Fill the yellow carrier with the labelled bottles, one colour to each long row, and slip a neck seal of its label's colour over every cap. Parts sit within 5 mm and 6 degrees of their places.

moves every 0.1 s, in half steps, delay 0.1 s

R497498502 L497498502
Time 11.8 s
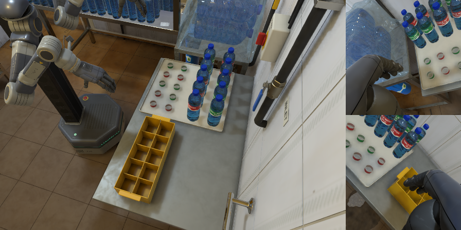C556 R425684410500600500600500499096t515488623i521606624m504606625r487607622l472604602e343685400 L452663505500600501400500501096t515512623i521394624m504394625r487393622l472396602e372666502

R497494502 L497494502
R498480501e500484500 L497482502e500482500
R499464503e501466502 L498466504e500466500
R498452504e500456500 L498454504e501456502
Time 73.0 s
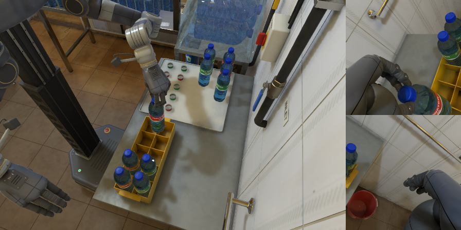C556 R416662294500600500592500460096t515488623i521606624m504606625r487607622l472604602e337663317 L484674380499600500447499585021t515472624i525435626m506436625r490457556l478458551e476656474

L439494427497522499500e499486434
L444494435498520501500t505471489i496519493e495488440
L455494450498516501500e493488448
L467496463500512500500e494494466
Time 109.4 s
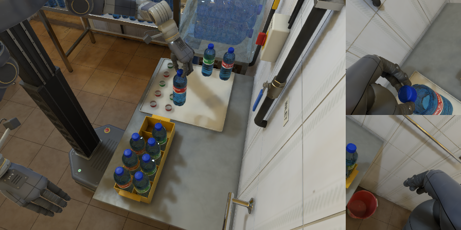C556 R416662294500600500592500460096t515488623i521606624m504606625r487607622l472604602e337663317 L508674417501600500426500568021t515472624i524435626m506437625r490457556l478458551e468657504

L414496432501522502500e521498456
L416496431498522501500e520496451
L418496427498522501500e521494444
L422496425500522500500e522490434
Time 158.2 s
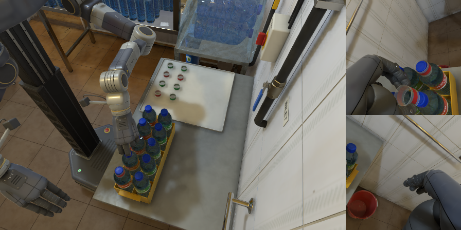C556 R416662294500600500592500460096t515488623i521606624m504606625r487607622l472604602e337663317 L460685340500600500478500597029t516476624i524433625m506431626r490458559l478459554e471651441

L495510499t500495499i499502500r500500499
L495518499t500496499i499501500m500503499r500500501l501501501
L496522500
L498524504t500497499m500502499r500501502l501501502
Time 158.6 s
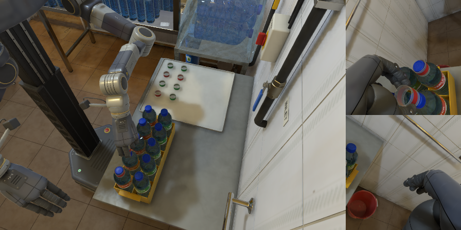C556 R416662294500600500592500460096t515488623i521606624m504606625r487607622l472604602e337663317 L459688340500600500478500597029t516476624i523432626m507431626r490458559l479459553e470652441

L499526505r500501502
L500526504t500495499m500503499l500500501
L499526503t500492499i500503500m500505499r500500499
L499524503t500490498i500504499m500506498r500499498l500499498
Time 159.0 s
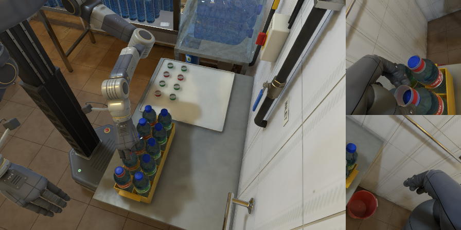C556 R416662294500600500592500460096t515488623i521606624m504606625r487607622l472604602e337663317 L459694340500600500478500597030t516476624i523432626m507431625r490459561l479460555e469655442

L498520501r500499497e498504501
L498514501t500495499i500502499m500503499r500500499l500500499
L499506503t500501500i500499500m500499500r500501502l500501501
L499502505t500502500i500498500m500498500r500500502
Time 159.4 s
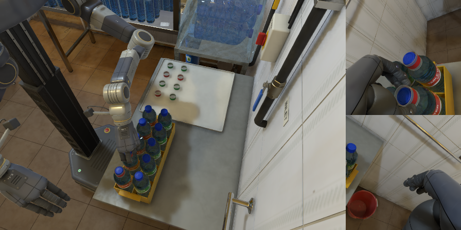C556 R416662294500600500592500460096t515488623i521606624m504606625r487607622l472604602e337663317 L459698339500600500478500597029t516476624i524433625m507431625r490458559l478459553e468657442

Lt500503500i499497500m500497500r500500501l500500501
Lt500504500i499496500m500496500
L498500501t500508500i500490500m500492500r500501502l500500502
Lt500506500i500491500m500492500r500500502l501501503
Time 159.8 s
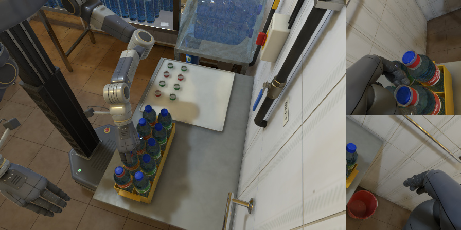C556 R416662294500600500592500460096t515488623i521606624m504606625r487607622l472604602e337663317 L459699340500600500478500597037t516480624i523429625m507427625r490459560l478460555e468657442

Lm500495500r500500502
Li500498500r500500502l501501502
L500496504r500500502l500500502
L500484504r500500502
L499470505r500500502
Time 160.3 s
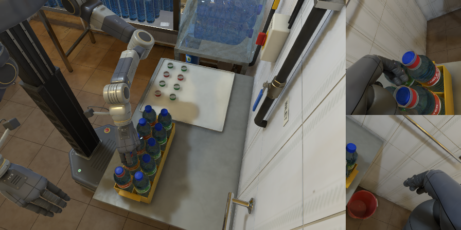C556 R416662294500600500592500460096t515488623i521606624m504606625r487607622l472604602e337663317 L459699340500600500478500598049t516485624i523421625m507421625r490459564l479461558e468657442

L501464509500498500500t499501500
L506462518500496500500r500501501
L514468540500490500500
L525478567500484500500e521502552
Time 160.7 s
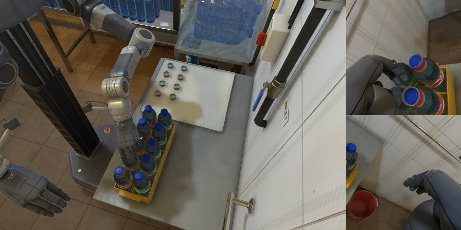C556 R416662294500600500592500460096t515488623i521606624m504606625r487607622l472604602e337663317 L460692341500600500476500597050t515486624i523421625m507421625r490459566l478461559e470655443

L532488588500480500500e522508570
L538494601501476502500e517516581
L541496603501474502500e510520585
L540500604500476500500e502518584
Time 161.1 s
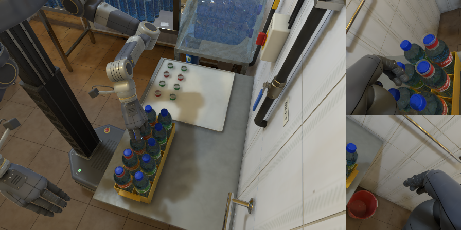C556 R416662294500600500592500460096t515488623i521606624m504606625r487607622l472604602e337663317 L467689359500600500462500592050t515486624i523421625m507421625r490460566l478461559e474657458

L540500604502476499500
L540500604503474501500
L541502603503474501500e485518585
L541504603502476499500e478514586
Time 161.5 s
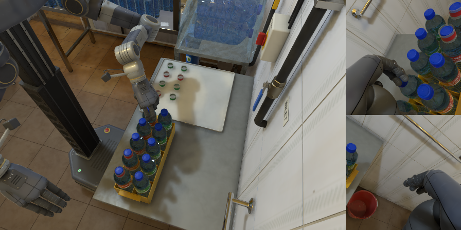C556 R416662294500600500592500460096t515488623i521606624m504606625r487607622l472604602e337663317 L476688381500600499445500583050t515486624i523421625m507421625r490460566l478461559e473662478

L540506604500476500500e470516584
L540510604501474502500e462518582
L541516603503474501500e455520577
L539522600502476499500e447520572
